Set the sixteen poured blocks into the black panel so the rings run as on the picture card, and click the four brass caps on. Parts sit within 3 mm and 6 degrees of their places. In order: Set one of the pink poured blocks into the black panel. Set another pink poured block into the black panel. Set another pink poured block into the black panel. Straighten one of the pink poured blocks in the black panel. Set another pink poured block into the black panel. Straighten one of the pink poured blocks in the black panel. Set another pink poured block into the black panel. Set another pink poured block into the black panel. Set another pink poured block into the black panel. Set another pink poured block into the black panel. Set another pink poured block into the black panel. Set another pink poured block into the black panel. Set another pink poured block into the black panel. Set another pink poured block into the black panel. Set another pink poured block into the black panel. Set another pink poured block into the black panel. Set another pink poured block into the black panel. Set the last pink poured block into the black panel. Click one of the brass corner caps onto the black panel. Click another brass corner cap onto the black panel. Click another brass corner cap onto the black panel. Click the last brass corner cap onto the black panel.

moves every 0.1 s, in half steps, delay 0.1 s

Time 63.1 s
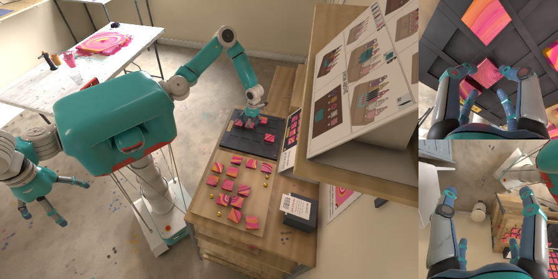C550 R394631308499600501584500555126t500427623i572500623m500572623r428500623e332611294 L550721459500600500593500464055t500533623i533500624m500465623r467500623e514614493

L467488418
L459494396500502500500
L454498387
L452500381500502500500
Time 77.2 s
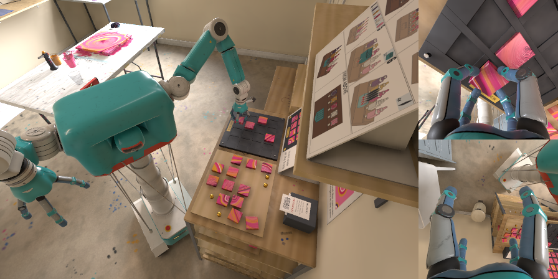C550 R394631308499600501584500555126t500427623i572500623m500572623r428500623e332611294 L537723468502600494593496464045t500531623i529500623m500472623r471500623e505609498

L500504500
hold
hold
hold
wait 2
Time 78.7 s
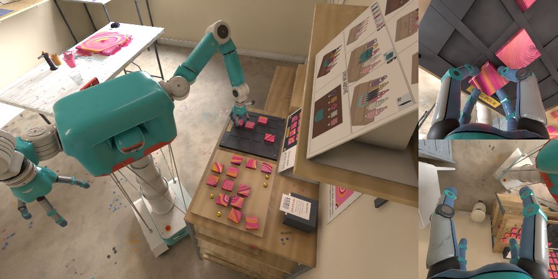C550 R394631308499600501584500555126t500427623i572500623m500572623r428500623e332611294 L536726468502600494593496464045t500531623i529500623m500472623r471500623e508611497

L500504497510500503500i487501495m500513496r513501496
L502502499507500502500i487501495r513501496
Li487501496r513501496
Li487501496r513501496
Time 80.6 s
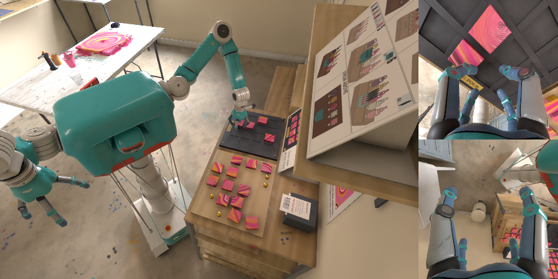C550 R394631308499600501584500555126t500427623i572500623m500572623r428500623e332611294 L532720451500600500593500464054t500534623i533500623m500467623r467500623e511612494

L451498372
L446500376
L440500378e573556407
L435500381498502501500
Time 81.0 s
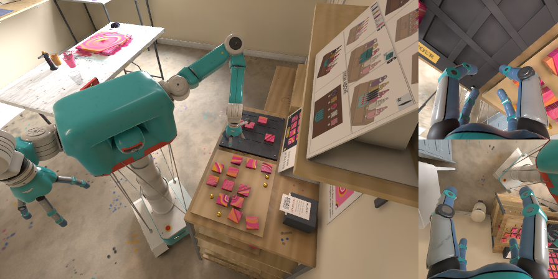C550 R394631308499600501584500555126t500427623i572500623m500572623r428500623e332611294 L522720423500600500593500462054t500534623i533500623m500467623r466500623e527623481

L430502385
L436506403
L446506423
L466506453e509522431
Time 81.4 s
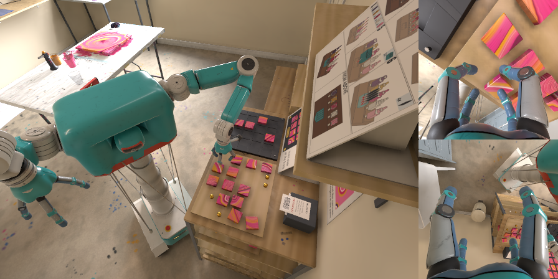C550 R394631307499600501584500555126t500427623i572500623m500572623r428500623e332611294 L506721397500600500592500461054t500534623i533500623m500467623r466500623e539638451

L482506479e503510463
L492504493
L498502501
hold
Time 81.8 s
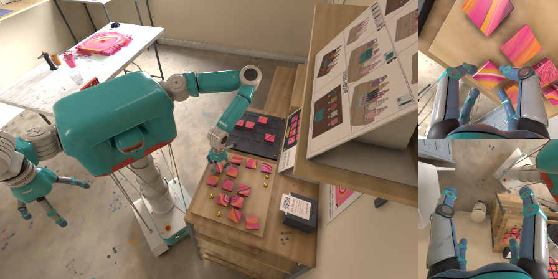C550 R394631307499600501584500555126t500427623i572500623m500572623r428500623e332611294 L502722392500600500592500462054t500534623i533500623m500467623r466500623e540639447

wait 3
L498498501
hold
hold
L499502498
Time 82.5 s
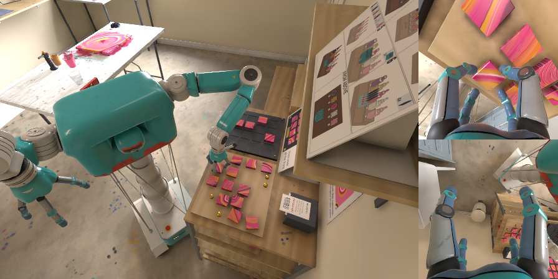C550 R394631307499600501584500555126t500427623i572500623m500572623r428500623e332611294 L502723392500600500592500462054t500534623i533500623m500467623r466500623e540639447

L498508497
L498514497
L496516498
L497514500
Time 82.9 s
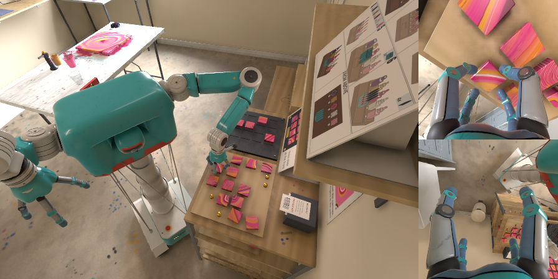C550 R394631307499600501584500555126t500427623i572500623m500572623r428500623e332611294 L502725391500600500592500461054t500534623i533500623m500467623r466500623e540641445

L500510500
L501504502
hold
hold
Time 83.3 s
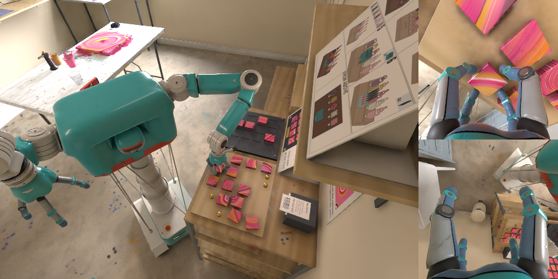C550 R394631307499600501584500555126t500427623i572500623m500572623r428500623e332611294 L502727391500600500592500461054t500534623i533500623m500467623r466500623e540643445

hold
Lt500495500i496500500m500505500r504500500
hold
Lt500495500i496500500m500505500r504500500
Lt500499500i496500500m500501500r504500500
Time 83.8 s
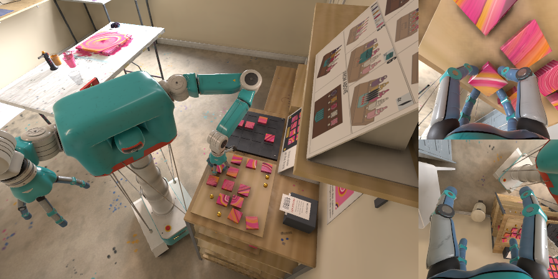C550 R394631307499600501584500555126t500427623i572500623m500572623r428500623e332611294 L502727391500600500592500461048t500530624i531500623m500469624r469500623e540642445

Lt500497499i497500499m500504498r503500499
L498498501t500493498i492500498m500510497r508500498
Lt500490497i487500496m500515495r513500496
Li487500496
L498492501
L498482501
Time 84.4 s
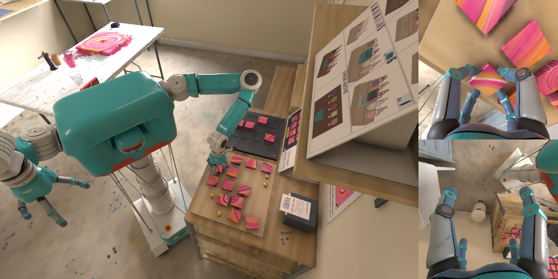C550 R394631307499600501584500555126t500427623i572500623m500572623r428500623e332611294 L502727391500600500592500461045t500529623i529500623m500471623r470500623e540643445

L502472503500502500500
L508462507500506500500
L521464519502518499500
L543474538502534499500
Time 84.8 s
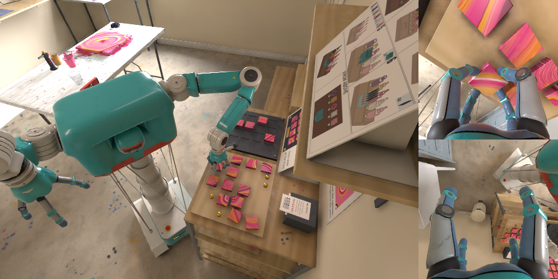C550 R394631307499600501584500555126t500427623i572500623m500572623r428500623e332611294 L503721392500600500591500458045t500529623i529500623m500471623r470500623e540637449

L565484559502548499500
L582492574502562499500
L592496581502570499500
L596498586503574498500
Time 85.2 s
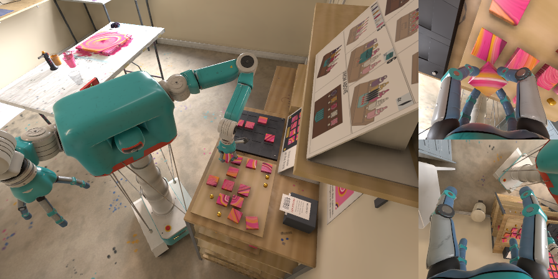C550 R394631308499600501584500555126t500427623i572500623m500572623r428500623e332611294 L519719405501600501567500426045t500529623i529500623m500471623r470500623e534629469

L594496585503574498500
L594496585504574499500
L594498585504574499500
L593502583504574499500
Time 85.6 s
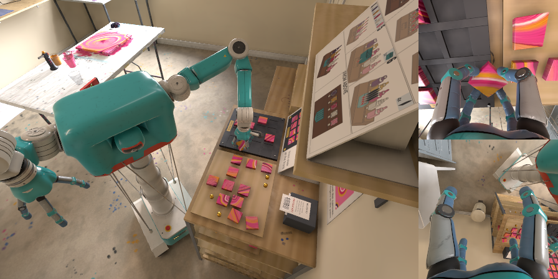C550 R394631308499600501584500555126t500427623i572500623m500572623r428500623e332611294 L540719424503600502518501402045t500529623i529500623m500471623r470500623e526622482

L586506576504570499500
L572510564504558499500
L553514548503542498500
L529514526502524499500
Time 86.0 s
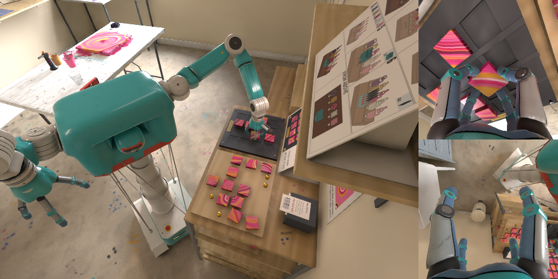C550 R394631308499600501584500555126t500427623i572500623m500572623r428500623e332611294 L558721439505600503472504404045t500529623i529500623m500471623r470500623e524621484

L513512511500512500500
L504508502
L500504500
L498500501
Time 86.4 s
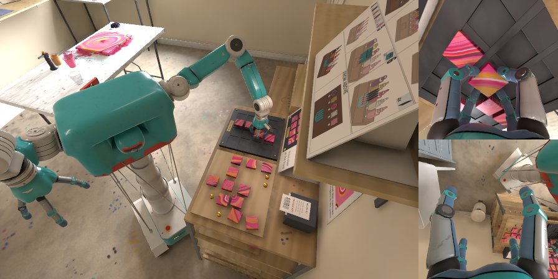C550 R394631308499600501584500555126t500427623i572500623m500572623r428500623e332611294 L561724441505600502464504407045t500529623i529500623m500471623r470500623e525622484

hold
hold
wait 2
L498502501
L497506500
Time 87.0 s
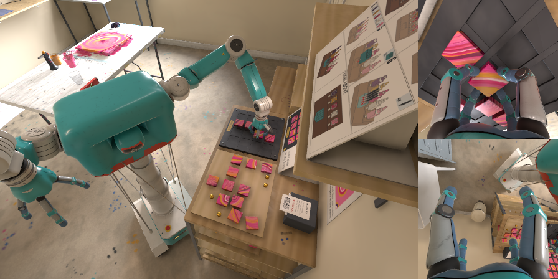C550 R394631308499600501584500555126t500427623i572500623m500572623r428500623e332611294 L561724441506600502464504407045t500529623i529500623m500471623r470500623e525622483

L497508500
L498506501
L497504500
L494502499500500503500
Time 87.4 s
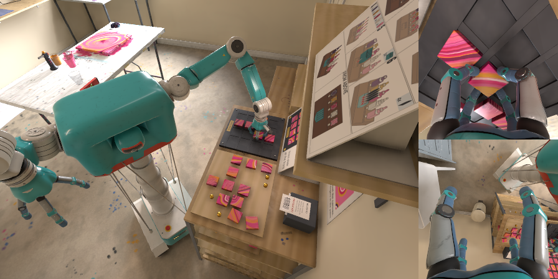C550 R394631308499600501584500555126t500427623i572500623m500572623r428500623e332611294 L560726441506600502464504407045t500529623i529500623m500471623r470500623e526623483

L498502501498500507500
L502504503495500511500
hold
hold
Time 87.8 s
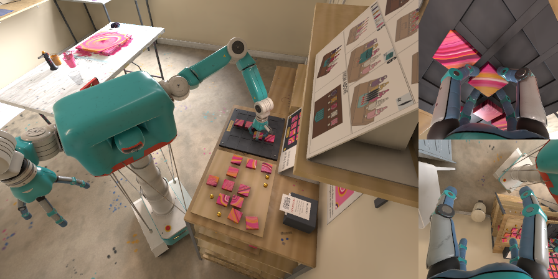C550 R394631308499600501584500555126t500427623i572500623m500572623r428500623e332611294 L560727441500600500464500407045t500529623i529500623m500471623r471500623e527624482

hold
Lt500495498i494500498m500507498r506500498
L498500501t500499500i499500500m500501500r501500500
Lt500502500i501500500m500499500r499500500
Lt500503500i503500500m500497500r497500500
Lt500503500i503500500r497500500
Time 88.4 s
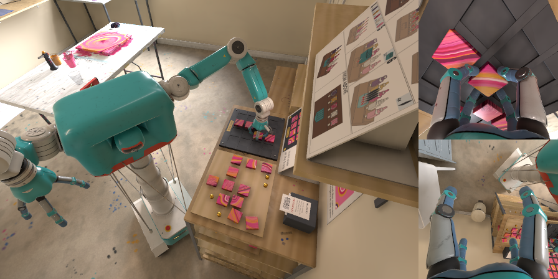C550 R394631308499600501584500555126t500427623i572500623m500572623r428500623e332611294 L560727441500600500464500407049t500531623i530500623m500469623r469500623e527624482

hold
Lr499500500
Li503500500
L500498500
L500494500498500501500
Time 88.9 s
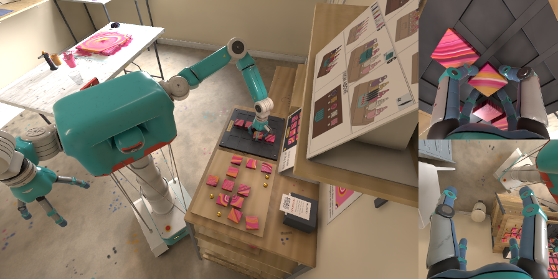C550 R394631308499600501584500555126t500427623i572500623m500572623r428500623e332611294 L560727441500600500464500407053t500533623i531500622m500467623r467500623e527624482

L500488500i503500501
L500482500i503500501
L498476497500502500500i500500501
L497470492500506500500i499500500m500499500
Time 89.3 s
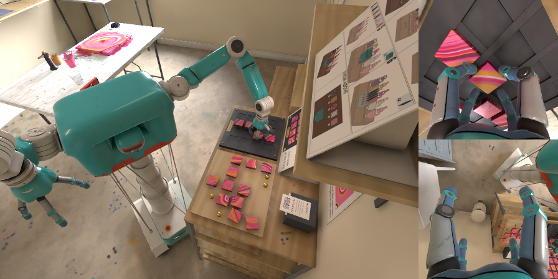C550 R394631308499600501584500555126t500427623i572500623m500572623r428500623e332611294 L560724440500600500464500407053t500533623i535500623m500467623r467500623e525622483

L491472477500514500500
L481480450500528500500
L473488423500544500500
L468494402501558502500r499500500
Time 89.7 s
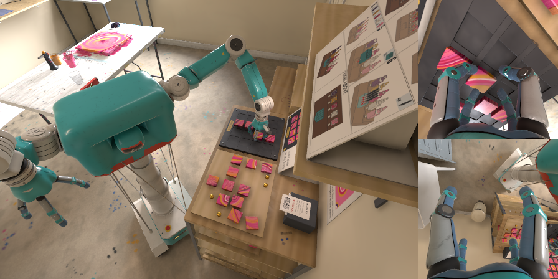C550 R394631308499600501584500555126t500427623i572500623m500572623r428500623e332611294 L557720433500600500449500414053t500533623i534500623m500466623r467500623e526622483

L463498393501562502500e538522440
L461500390500564500500e537522433
L460496388500566500500e534524428
L458500389500564500500
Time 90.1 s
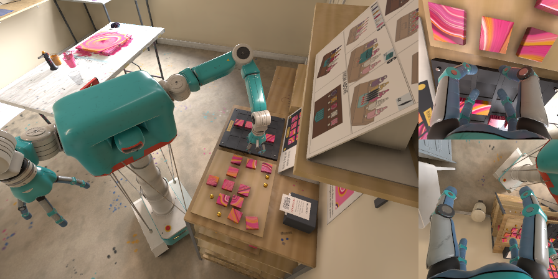C550 R394631307499600501584500555126t500427623i572500623m500572623r428500623e332611294 L547720406500600501412500453054t500533623i534500623m500466623r466500623e535629467

L461498390498564501500
L460498388498566501500
L461498390500564500500
L461500390500564500500
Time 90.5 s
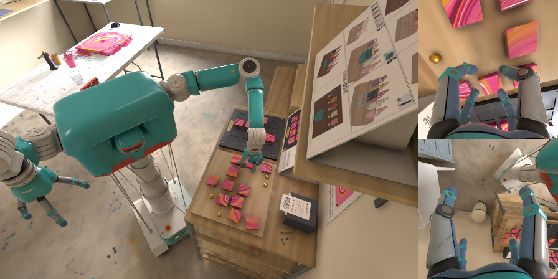C550 R394631308499600501584500555126t500427623i572500623m500572623r428500623e332611294 L539720381500600500400500501054t500533623i534500623m500466623r466500623e540635447

L465502402500558500500
L468504416498548501500
L476506441498536501500
L486506468499520498500
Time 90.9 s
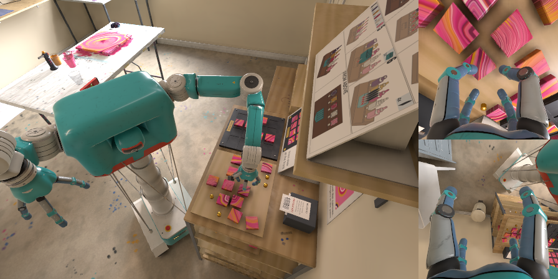C550 R394631307499600501584500555126t500427623i572500623m500572623r428500623e332611294 L532721363499600500407499538054t500533623i534500623m500466623r466500623e539640430

L495504486499508498500
L499504498
hold
hold
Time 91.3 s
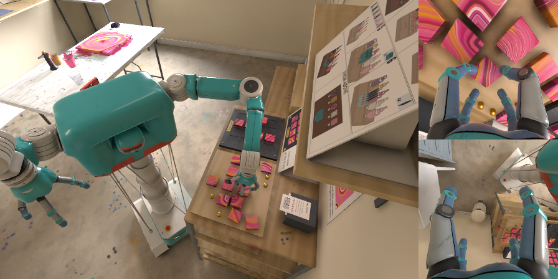C550 R394631307499600501584500555126t500427623i572500623m500572623r428500623e332611294 L531722361500600500409500541054t500533623i534500623m500466623r466500623e539641428

hold
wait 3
L496502498e498496491
L496508495
L496512495
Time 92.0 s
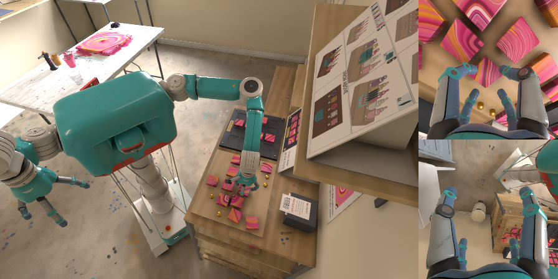C550 R394631308499600501583500555126t500427623i572500623m500572623r428500623e332611294 L531723360500600500409500541054t500533623i534500623m500466623r466500623e539641427

L497516500
L498514501
L498510501
hold
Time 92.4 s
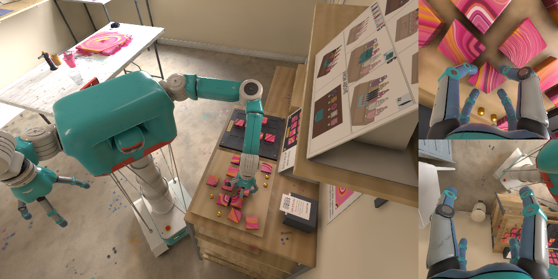C550 R394631307499600501584500555126t500427623i572500623m500572623r428500623e332611294 L531726360500600500409500541054t500533623i534500623m500466623r466500623e538642426

hold
Li501500500
hold
Lt500495500i497500500m500504500r504500500
Li496500500m500505500r505500500
Lt500494500i496500500m500505500
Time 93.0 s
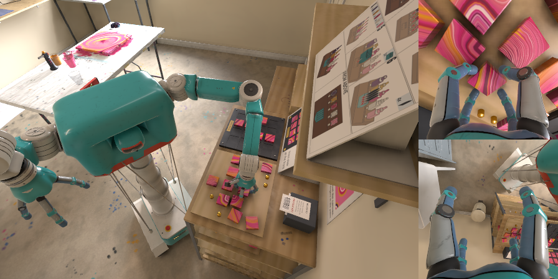C550 R394631307499600501584500555126t500427623i572500623m500572623r428500623e332611294 L531727360500600500409500541052t500532623i533500623m500467623r467500623e538643426

Lt500499500i501500500m500500499r505500500
Lt500498500i499500500m500501500r501500500
Lt500495498i494500498m500507498r505500498
Lt500491497i488500497m500513497r510500497
Lt500489496i485500495m500516495r513500495
L498496501i486500496r513500496
L498488501
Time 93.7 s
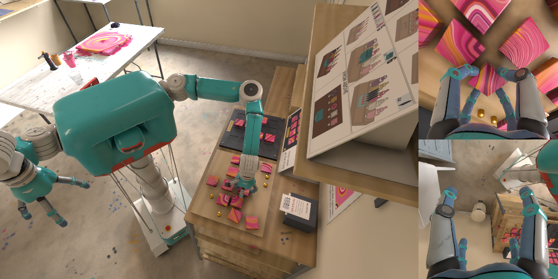C550 R394631307499600501584500555126t500427623i572500623m500572623r428500623e332611294 L530727360500600500409500541045t500528623i530500623m500470623r471500623e538643426

L498476501
L501466504500494500500
L503460510500484500500
L509466528500462500500
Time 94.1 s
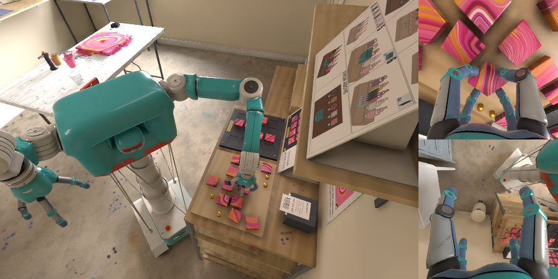C550 R394631307499600501584500555126t500427623i572500623m500572623r428500623e332611294 L531721361500600500406500535045t500528623i530500623m500470623r471500623e539639428

L516480548501438502500
L523490565503414500500
L526494575502398499500
L526496580502392499500
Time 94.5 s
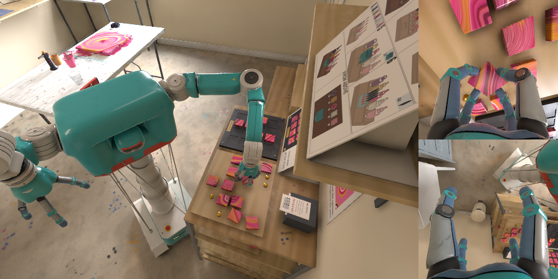C550 R394631307499600501584500555126t500427623i572500623m500572623r428500623e332611294 L536718374499600501403500475045t500528623i530500623m500470623r471500623e540636440

L528498581503388498500e496478565
L526498580503388498500
L527496577503390498500
L528496581503388498500
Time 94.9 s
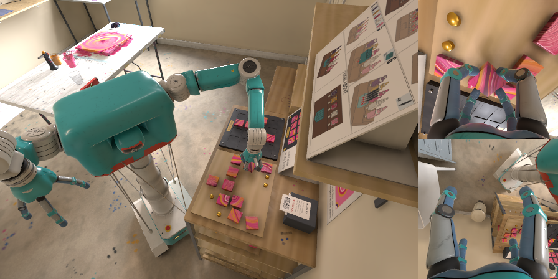C550 R394631307499600501584500555126t500427623i572500623m500572623r428500623e332611294 L542719391499600503455502411045t500528623i530500623m500470623r471500623e538632455

L528496581503388498500
L528496581505390496500
L526498580505390496500
L526502580504390495500
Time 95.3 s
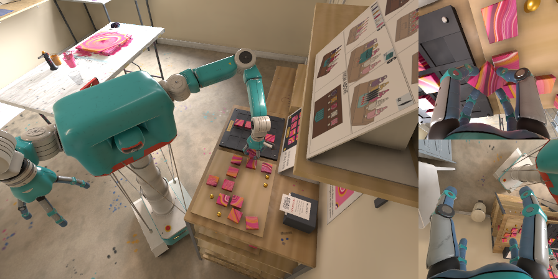C550 R394631308499600501584500555126t500427623i572500623m500572623r428500623e332611294 L548718407498600504527504404045t500528623i530500623m500470623r471500623e536629465

L528504579505392494500
L524508569504406495500
L517512554502424496500
L510514535503452498500
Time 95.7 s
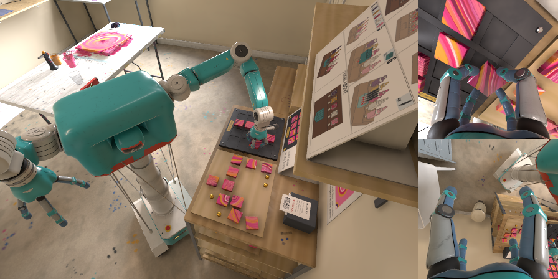C550 R394631308499600501584500555126t500427623i572500623m500572623r428500623e332611294 L554721424498600505589504454045t500528623i530500623m500470623r471500623e531626476

L506512518502478499500
L502510506502492499500
L500506503
hold
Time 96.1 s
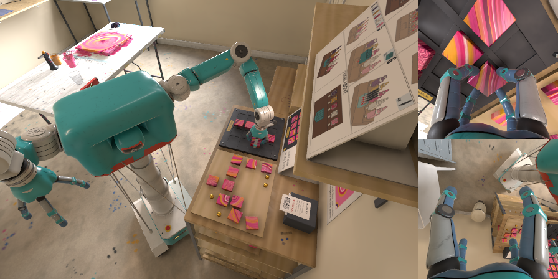C550 R394631307499600501584500555126t500427623i572500623m500572623r428500623e332611294 L555724426498600506593504465045t500528623i530500623m500470623r471500623e531627476

hold
L499498498
hold
hold
hold
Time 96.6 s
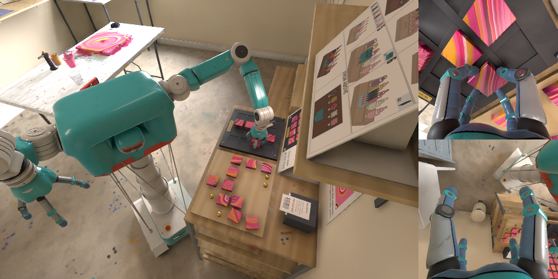C550 R394631307499600501584500555126t500427623i572500623m500572623r428500623e332611294 L555724426498600506593504464045t500528623i530500623m500470623r471500623e531627476

L500502500
L502506499
L500506500
L500506500
L500504497497500500500
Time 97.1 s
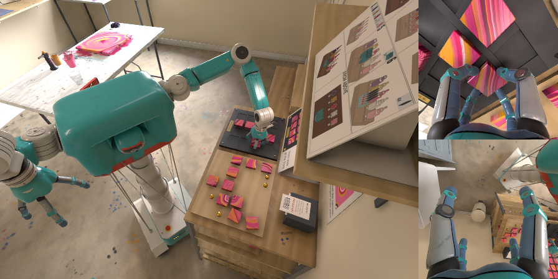C550 R394631307499600501584500555126t500427623i572500623m500572623r428500623e332611294 L555725426498600506593504464045t500528623i530500623m500470623r471500623e531628475

L500502497
L498502501493500498500
L498504504489500495500
L497502502492500496500i486499496m501515495r512499496
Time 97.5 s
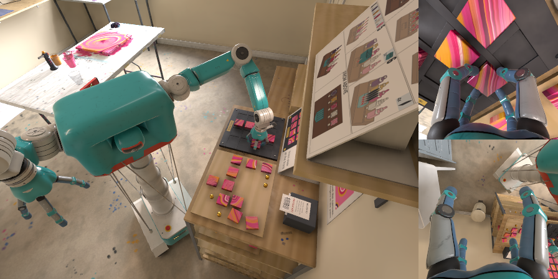C550 R394631308499600501584500555126t500427623i572500623m500572623r428500623e332611294 L555726425498600503593503464045t500528623i530500623m500470623r472500623e531628475

Li486499496m501515495r512499496
Li486499496m501514495r512499496
Li486499496m501514496r512499497
Lt500493498i490499497m501511497r509499497
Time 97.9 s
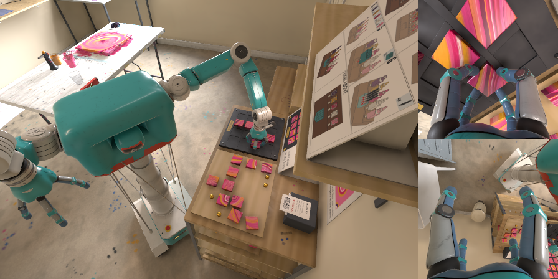C550 R394631308499600501584500555126t500427623i572500623m500572623r428500623e332611294 L555727425500600500593500464046t500529623i531500623m500469623r471500623e531627477

L498498501t500497499i496500499m500504499r503500499
L500498503t500501500i501500500m500499500r499500500
L500496503t500502500i502500500m500498500r498500500
L500492503t500503500i503500500m500497500r497500500
L498486501
L498480501500502500500t500503500
L496472495500504500500i500500501r498500500
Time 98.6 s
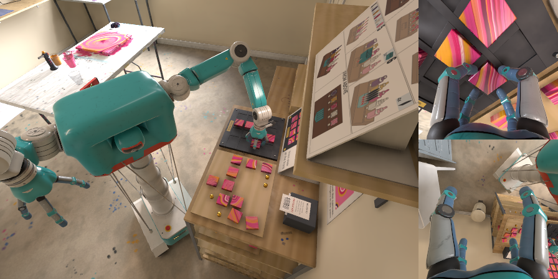C550 R394631308499600501584500555126t500427623i572500623m500572623r428500623e332611294 L554725426500600500593500464053t500533623i534500623m500466623r468500623e530626478

L492470486500510500500i499500500
L476476468500526500500i499500500
L460484445500542500500
L446492423500556500500e522508459
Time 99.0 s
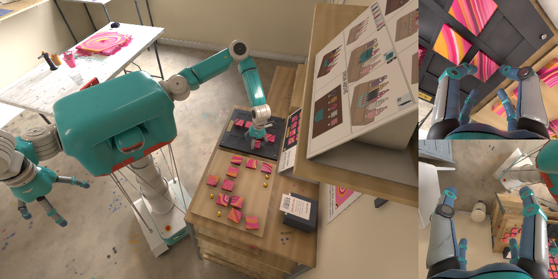C550 R394631308499600501584500555126t500427623i572500623m500572623r428500623e332611294 L551720420500600500587500451054t500534623i533500623m500466623r467500623e530625478

L437496407501568502500
L432498401500574500500
L431500402500574500500
L431498402498574501500
